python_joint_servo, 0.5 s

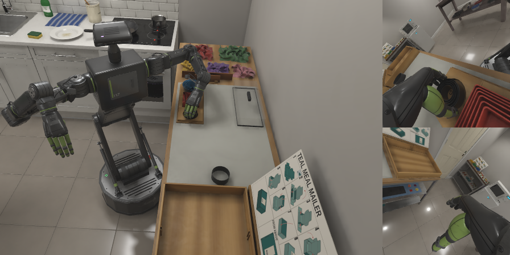R joints 92 72 -48 106 -98 101 -150, 433 -372 309, 0 0 -100, 100 0 0, 96, tips 15 -12 123, 21 106 124, 4 106 125, -13 107 122, -28 104 102. L joints 110 113 -114 131 109 -65 -50, 257 339 51, 0 -1 -100, -45 89 -1, 79, tips 15 -1 125, 21 -97 127, 4 -95 125, -13 -92 122, -28 -95 107. Torso joints 410. Base. Camera 1324 -383 1140, -60 41 -69, 53 85 5
right.servo_j([1.610, 1.250, -0.842, 1.858, -1.705, 1.761, -2.613])
right.gripper.move(0.096)
right.move_thumb(0.015, -0.012, 0.123)
right.move_index(0.021, 0.106, 0.124)
right.move_middle(0.004, 0.106, 0.125)
right.move_ring(-0.013, 0.107, 0.122)
right.move_little(-0.028, 0.104, 0.102)
left.servo_j([1.912, 1.980, -1.983, 2.287, 1.896, -1.134, -0.881])
left.gripper.move(0.079)
left.move_thumb(0.015, -0.001, 0.125)
left.move_index(0.021, -0.097, 0.127)
left.move_middle(0.004, -0.095, 0.125)
left.move_ring(-0.013, -0.092, 0.122)
left.move_little(-0.028, -0.095, 0.107)
torso.move(0.410)
base.move(0.000, 0.000, 0.000)

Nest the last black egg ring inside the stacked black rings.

left.servo_j([1.979, 1.875, -1.880, 2.262, 1.938, -1.189, -0.697])
left.gripper.move(0.096)
left.move_thumb(0.016, 0.016, 0.121)
left.move_index(0.021, -0.109, 0.123)
left.move_middle(0.004, -0.111, 0.122)
left.move_ring(-0.013, -0.111, 0.119)
left.move_little(-0.028, -0.109, 0.099)
